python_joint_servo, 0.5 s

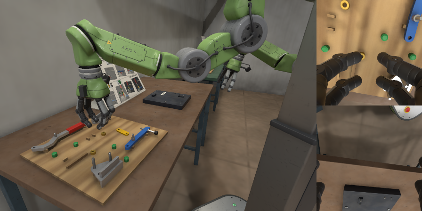R joints -7 -44 57 99 148 129 0, 369 -103 128, 14 25 -96, -82 57 3, 126, tips 18 -74 147, 18 74 147, -18 74 147, -18 -74 147. L joints 74 -11 59 62 56 -142 31, 194 598 125, 1 0 -100, -65 -76 0, 19, tips 18 18 147, 18 -18 146, -18 -18 146, -18 18 146. Torso joints 812. Base. Camera -330 617 391, 84 -38 -39, -40 -91 1
right.servo_j([-0.118, -0.761, 1.003, 1.733, 2.578, 2.245, 0.004])
right.gripper.move(0.126)
right.move_thumb(0.018, -0.074, 0.147)
right.move_index(0.018, 0.074, 0.147)
right.move_middle(-0.018, 0.074, 0.147)
right.move_ring(-0.018, -0.074, 0.147)
left.servo_j([1.297, -0.194, 1.028, 1.087, 0.979, -2.483, 0.536])
left.gripper.move(0.019)
left.move_thumb(0.018, 0.018, 0.147)
left.move_index(0.018, -0.018, 0.146)
left.move_middle(-0.018, -0.018, 0.146)
left.move_ring(-0.018, 0.018, 0.146)
torso.move(0.812)
base.move(0.000, 0.000, 0.000)

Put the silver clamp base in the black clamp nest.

right.servo_j([-0.096, -0.754, 0.960, 1.734, 2.666, 2.174, -0.090])
left.servo_j([1.508, -0.210, 0.993, 1.147, 0.993, -2.507, 0.217])
left.gripper.move(0.020)
left.move_thumb(0.018, 0.018, 0.146)
